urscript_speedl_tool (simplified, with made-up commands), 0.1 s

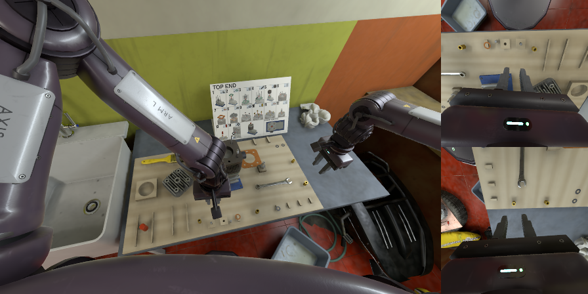R 380 552 330, 0 100 0, -26 0 97, 30. L -26 576 209, 0 100 -1, -100 0 -9, 22. Base. Head 3 52. Camera 1495, 0 79 61, 100 0 0

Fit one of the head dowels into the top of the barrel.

right: speedl(in_tool([0.000, 0.000, 0.000, 0.00, 0.00, 0.00]), a=5)
right: rq_move(185)
left: speedl(in_tool([0.107, 0.038, 0.186, -0.01, 0.01, 0.14]), a=5)
left: rq_move(203)
set_base([0.000, 0.000, 0.00])
set_head([0.00, 0.00])
